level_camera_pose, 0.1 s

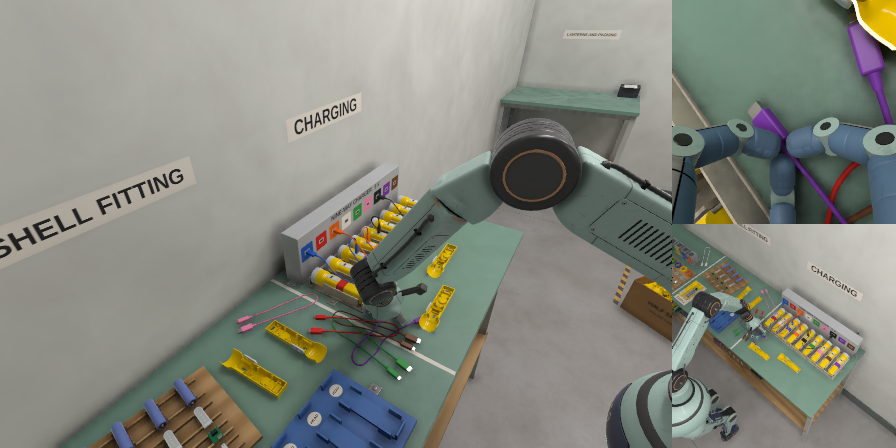R 112 674 649, 23 84 50, -36 55 -76, 8, tips 0 -12 132, 11 5 132, -11 5 132. Base. Camera 679, -2 53 85, 100 4 0
R528668412523584550464555424008t500500500i500500500m500500500 B500500500

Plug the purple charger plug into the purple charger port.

R528669412523583550464555425000t500503500i496500500m504499500
